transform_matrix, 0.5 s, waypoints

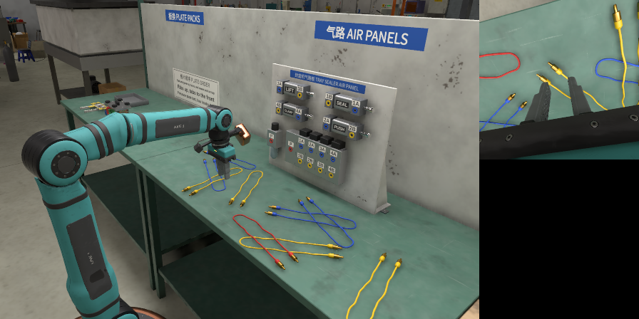R 502 266 979, 10 4 -99, -37 93 0, 28. Base. Camera 214 -944 1597, 25 88 -41, 96 -28 0
matrix: -0.923 -0.373 0.098 0.502 -0.371 0.928 0.038 0.266 -0.105 -0.002 -0.994 0.979; gripper: 0.028
base: 0.000 0.000 0.000

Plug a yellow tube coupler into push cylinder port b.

matrix: -0.520 -0.841 0.152 0.488 -0.808 0.542 0.232 0.305 -0.277 -0.002 -0.961 0.973
